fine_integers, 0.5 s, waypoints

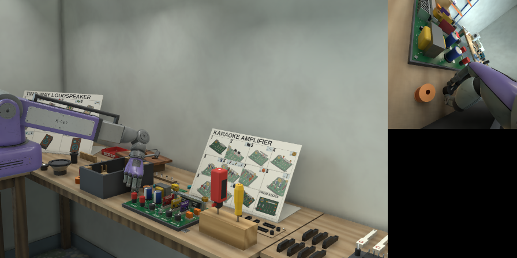R 490 -192 18, -14 11 -98, -64 -77 0, 19, tips 15 29 122, 24 64 123, 6 61 123, -8 31 78, -18 32 70. Base. Camera -577 -1536 646, 71 67 -21, 69 -72 3
48956,-19196,1840,-28914,10403,2591,1863,1485,2909,12177,2375,6445,12314,613,6099,12309,-827,3149,7803,-1813,3215,7010,0,0,0

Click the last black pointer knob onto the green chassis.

48969,-19227,3531,-28913,10403,2593,60,1765,5061,11467,2254,5334,11997,532,5323,11871,-817,2977,7133,-1586,3006,6199,3,6,-1
